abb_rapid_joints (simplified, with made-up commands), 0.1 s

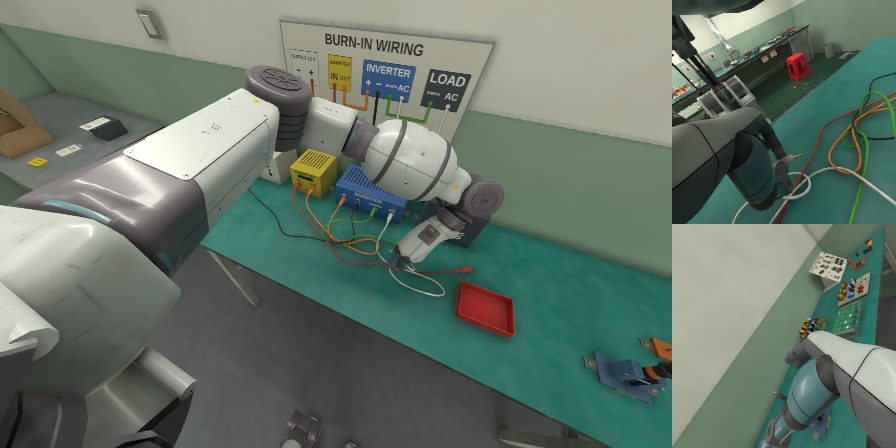R joints -6 10 70 144 71 -58 70, 361 -540 302, 87 45 -19, 43 -90 -13, 119, tips 21 -14 152, 30 130 154, 6 130 155. L joints 111 17 -108 95 -68 99 58, 555 12 71, 5 14 -99, 93 -36 -1, 0, tips 24 -46 133, 27 -71 136, 9 -55 79. Torso joints 467. Base. Head 26 51. Camera 192 34 622, 57 28 -77, 44 -90 0
T_ROB_R: MoveAbsJ [-6.5,9.6,70.1,144.3,70.6,-58.4,69.9], v10, fine, tool0;
T_ROB_R: g_MoveTo 119.0;
T_ROB_R: Set_thumb [21.3,-13.6,151.9];
T_ROB_R: Set_index [29.9,129.6,153.6];
T_ROB_R: Set_middle [5.7,130.2,154.5];
T_ROB_L: MoveAbsJ [110.9,17.3,-108.1,94.9,-68.3,98.8,58.2], v10, fine, tool0;
T_ROB_L: g_MoveTo 0.0;
T_ROB_L: Set_thumb [24.3,-45.7,132.6];
T_ROB_L: Set_index [27.0,-71.0,135.8];
T_ROB_L: Set_middle [8.8,-55.1,78.8];
Set_torso [467.5];
Set_base [0.0,0.0,0.0];
Set_head [25.9,50.7];

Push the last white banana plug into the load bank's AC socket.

T_ROB_R: MoveAbsJ [-6.5,9.5,70.1,144.3,70.7,-58.4,69.8], v10, fine, tool0;
T_ROB_R: Set_thumb [21.2,-13.5,151.9];
T_ROB_L: MoveAbsJ [111.6,11.5,-109.1,92.4,-73.3,102.5,48.1], v300, fine, tool0;
T_ROB_L: Set_thumb [26.7,-65.8,121.4];
T_ROB_L: Set_index [31.1,-50.8,123.1];
T_ROB_L: Set_middle [8.8,-55.1,78.7];
